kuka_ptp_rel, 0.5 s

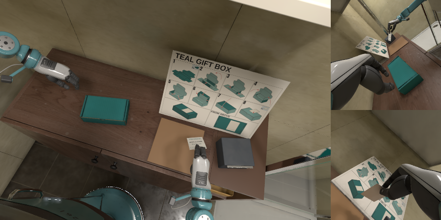R joints -28 21 13 124 -55 7 77, 420 -315 135, 82 9 -56, 55 13 83, 0, tips 15 41 124, 17 51 125, 6 45 62. L joints 105 52 -120 92 -35 39 107, 500 194 156, 4 -17 -99, -19 97 -17, 12, tips 15 -27 125, 16 -66 125, 7 -44 74. Torso joints 323. Base. Camera 211 -199 797, 43 5 -90, 28 -96 8

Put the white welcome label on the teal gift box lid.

R: PTP_REL {A1 15.72, A2 2.61, A3 -27.59, A4 -0.76, A5 -1.10, A6 -24.66, A7 -8.17}
L: PTP_REL {A1 -0.18, A2 -0.01, A3 0.02, A4 -0.06, A5 0.04, A6 -0.05, A7 -0.15}
L: GRIP(12.1)
SET_torso({t1 1.0})
